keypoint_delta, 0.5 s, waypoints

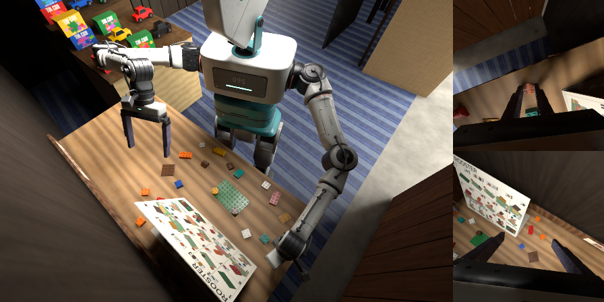R -294 603 406, -13 90 -42, -95 0 30, 128. L 158 925 106, 0 100 0, -82 0 -57, 31. Base. Camera 938, -4 84 54, 100 4 0

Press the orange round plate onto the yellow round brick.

L468460536504499512496499486 B500500500
